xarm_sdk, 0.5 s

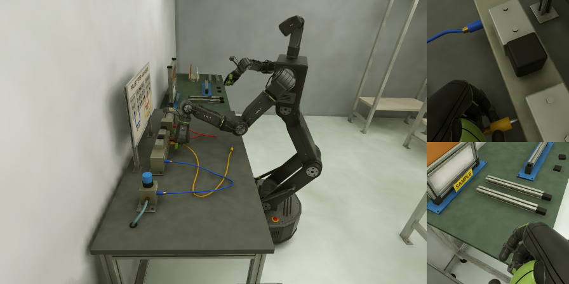R 452 -224 1014, 39 47 -80, 49 -83 -25, 14, tips 17 27 106, 18 67 108, 7 43 74, -10 40 66, -22 39 60. L 528 474 874, 44 -27 -86, 38 -81 45, 1, tips 17 -35 105, 18 -58 107, 6 -46 62, -10 -43 55, -22 -42 51. Base. Camera 19 1494 1540, 24 -84 -49, -95 -30 4
right.set_servo_cartesian([451.9, -224.0, 1014.3, -162.5, -33.4, 20.6])
right.set_gripper_position(120)
right.move_thumb(17.2, 26.7, 106.5)
right.move_index(17.6, 67.0, 107.7)
right.move_middle(6.5, 43.5, 73.9)
right.move_ring(-10.0, 40.2, 65.8)
right.move_little(-21.6, 39.0, 59.5)
left.set_servo_cartesian([528.0, 474.3, 873.8, 152.3, -14.5, 32.4])
left.set_gripper_position(13)
left.move_thumb(17.5, -35.2, 104.8)
left.move_index(18.4, -57.8, 107.1)
left.move_middle(6.4, -45.5, 62.5)
left.move_ring(-10.0, -43.3, 55.5)
left.move_little(-22.0, -42.4, 50.6)
base.move(0.0, 0.0, 0.0)

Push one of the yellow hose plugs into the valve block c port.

right.set_servo_cartesian([452.2, -223.5, 1014.2, -162.6, -33.4, 20.6])
right.set_gripper_position(124)
right.move_thumb(17.4, 26.3, 106.0)
right.move_middle(6.5, 43.7, 73.5)
right.move_ring(-10.0, 40.1, 65.1)
right.move_little(-21.3, 39.0, 59.5)
left.set_servo_cartesian([544.7, 477.9, 876.2, 152.3, -14.5, 32.4])
left.set_gripper_position(0)
left.move_thumb(21.0, -54.4, 92.6)
left.move_index(23.4, -37.0, 93.1)
left.move_middle(6.4, -45.0, 62.8)
left.move_ring(-10.4, -42.6, 55.7)
left.move_little(-21.4, -41.9, 50.7)
base.move(0.1, 0.1, 0.0)
